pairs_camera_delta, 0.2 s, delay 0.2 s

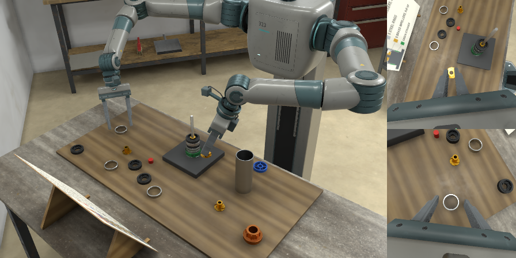R -306 -18 1706, 13 97 23, -97 17 -18, 77. L 43 65 1333, -33 68 65, 34 -56 76, 18. Base. Camera 1913, -4 -81 -58

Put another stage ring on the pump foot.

R: position x=+0 y=+0 z=+0 | L: position x=-45 y=-93 z=+44 rotation rx=+0.2 ry=-3.3 rz=-2.1 grip=-9 | base forward=+0 left=+0 turn_left=+0.0
